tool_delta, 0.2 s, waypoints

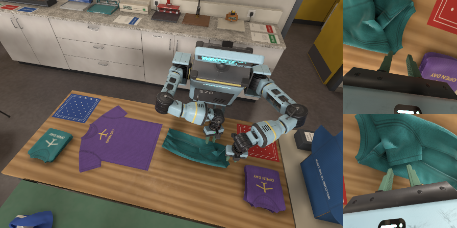R 282 996 676, -3 99 -12, -96 -6 -26, 36. L 387 990 546, 1 100 7, 99 0 -17, 36. Base. Camera 1865, 3 74 67, 100 -4 0

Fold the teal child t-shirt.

R512470506500501516500 L497495507500502504500
